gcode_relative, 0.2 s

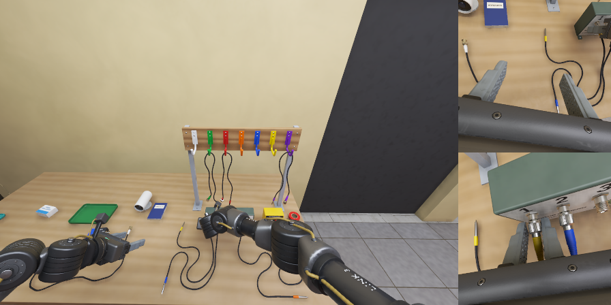R 655 93 62, 59 12 -80, -2 -99 -17, 20. L 492 348 209, 67 -23 -71, -33 -95 0, 75. Base. Head 0 31. Camera 141 0 787, 85 0 -52, 0 -100 0

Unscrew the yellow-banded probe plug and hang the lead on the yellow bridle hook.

T1 G91 G1 X0.2 Y-6.6 Z11.8 A0.0 B0.0 C0.0 S18.0
